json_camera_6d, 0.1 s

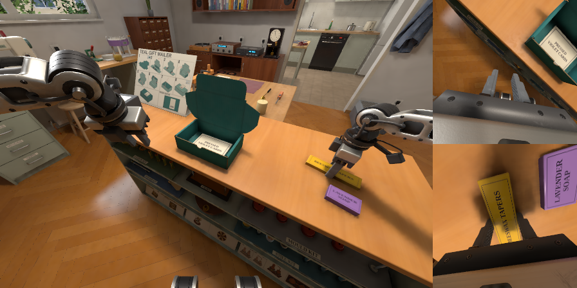R 401 88 500, 0 75 67, -69 49 -54, 49. L -220 -7 414, 0 47 88, 100 1 0, 30. Base. Head 0 42. Camera 414, 0 -74 -67
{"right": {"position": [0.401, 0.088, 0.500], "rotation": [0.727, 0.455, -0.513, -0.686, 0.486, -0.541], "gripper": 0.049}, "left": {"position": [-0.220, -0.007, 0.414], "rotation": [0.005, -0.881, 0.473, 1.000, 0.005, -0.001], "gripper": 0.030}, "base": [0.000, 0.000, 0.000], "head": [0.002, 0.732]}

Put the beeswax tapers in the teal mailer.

{"right": {"position": [0.401, 0.076, 0.488], "rotation": [0.727, 0.456, -0.512, -0.686, 0.486, -0.541], "gripper": 0.043}, "left": {"position": [-0.220, -0.007, 0.413], "rotation": [0.005, -0.881, 0.473, 1.000, 0.005, -0.001], "gripper": 0.030}, "base": [0.000, 0.000, 0.000], "head": [0.004, 0.729]}
